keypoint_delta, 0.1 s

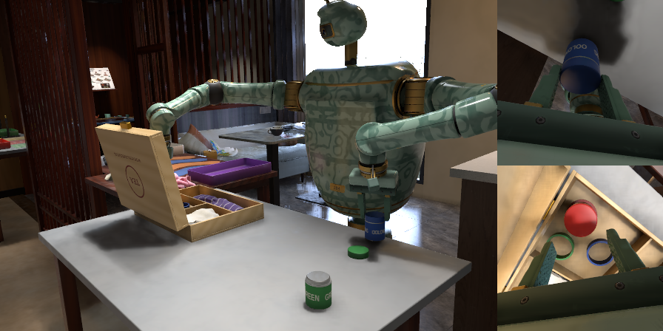R -318 318 1335, -14 99 -1, 3 1 100, 68. L 312 362 1028, 11 97 21, -87 0 49, 50. Base. Camera 437, -1 21 98, 100 5 0

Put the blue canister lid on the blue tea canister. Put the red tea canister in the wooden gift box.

R505498499500499501500499501 L500500500508499495491499504 B500500500
